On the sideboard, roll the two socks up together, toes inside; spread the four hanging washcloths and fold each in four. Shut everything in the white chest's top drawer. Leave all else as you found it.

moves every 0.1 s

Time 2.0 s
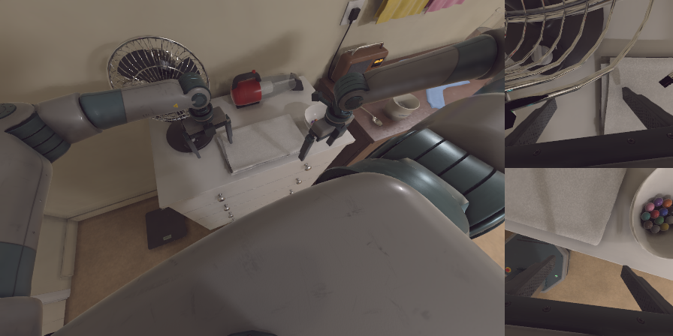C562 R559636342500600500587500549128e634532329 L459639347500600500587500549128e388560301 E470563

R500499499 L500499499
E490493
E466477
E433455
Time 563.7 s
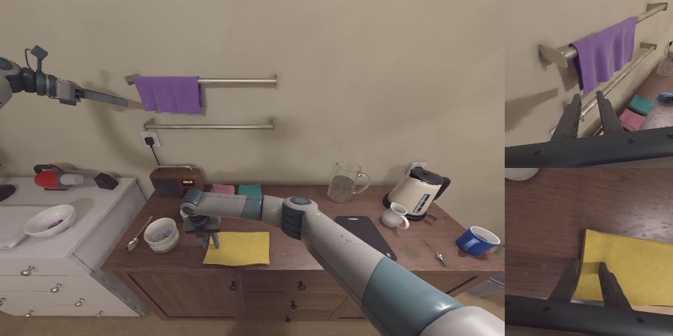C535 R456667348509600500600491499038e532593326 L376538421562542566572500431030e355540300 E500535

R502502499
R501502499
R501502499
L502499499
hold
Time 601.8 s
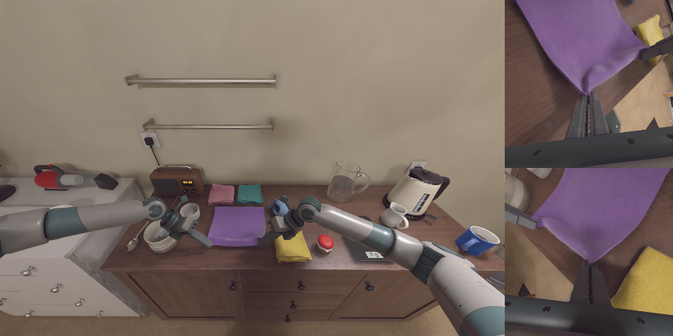C535 R506661345441581501577556532003e617610298 L454661345558581499577445466005e353575296 E500535

R500512472 L501511472498500500500
R500509472 L500509473
R501506476 L500506476
R501503482 L500503482
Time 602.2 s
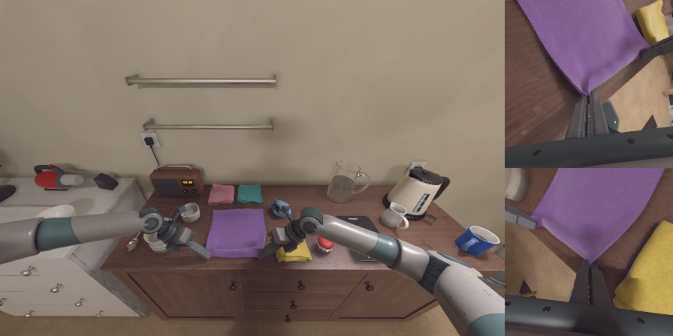C535 R506664335442581500577556531003e619613294 L454665336558581498577445467005e351576292 E500535

L500501490
R500500496 L500500495
hold
hold
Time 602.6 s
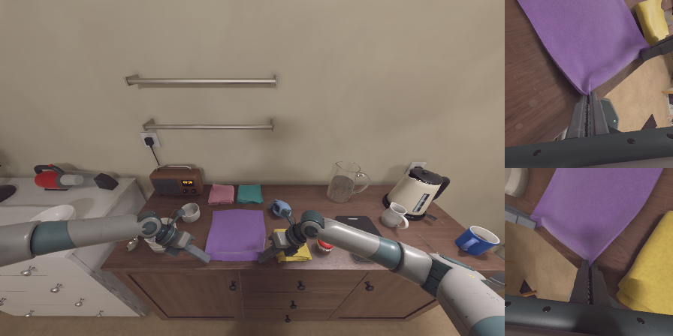C535 R506665333442581499577556531003e620613293 L454665334558581498577445467005e350576291 E500535

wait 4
R500499500 L500500499
hold
hold
hold
R500498499500500500519 L501498499500500500517
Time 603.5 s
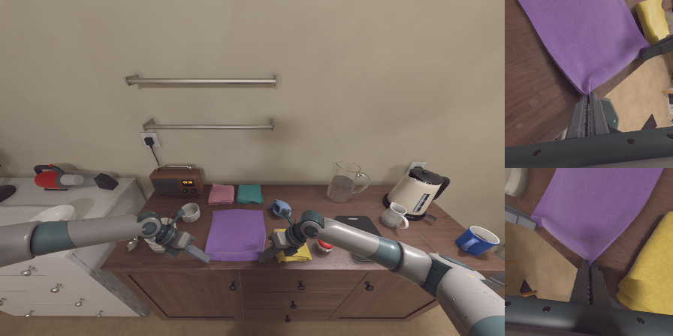C535 R506665333442581499577556531003e620613293 L454665334558581498577445467005e350576291 E500535

L501497499
R500498499
hold
hold
hold
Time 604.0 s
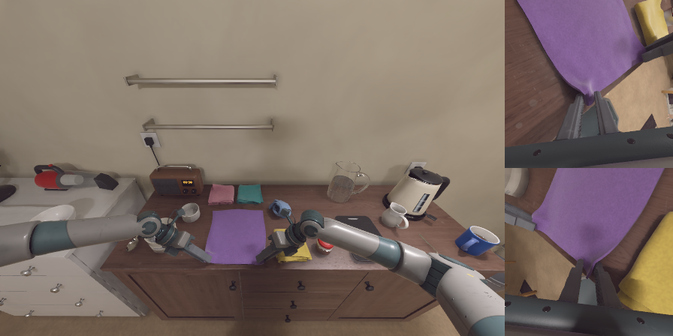C535 R506665333442581499577556531022e620613293 L454665334558581498576445467022e350576291 E500535

R506494499 L495494500
R512488500 L489488500e494489495
R518480502 L483480501e491486491
R520475504501499500500 L482476504501501500500
